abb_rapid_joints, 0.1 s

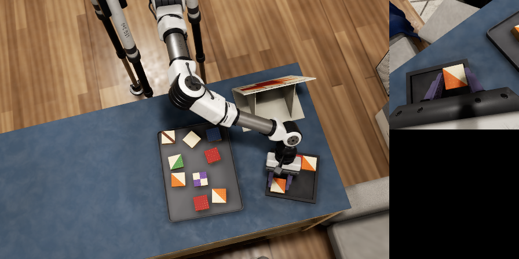R joints 30 97 -119 81 -114 68 108, 908 -33 38, 40 -40 -83, -72 -69 -2, 49. Torso joints 669. Base. Camera 1032 -360 1433, -32 14 -94, 58 81 -7
MoveAbsJ [29.9,97.4,-119.1,80.6,-114.0,68.1,108.2], vmax, fine, tool0;
g_MoveTo 48.7;
Set_torso [669.1];
Set_base [0.0,0.0,0.0];

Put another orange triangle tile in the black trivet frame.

MoveAbsJ [30.1,97.1,-119.4,80.5,-114.4,67.7,108.2], vmax, fine, tool0;
g_MoveTo 62.7;
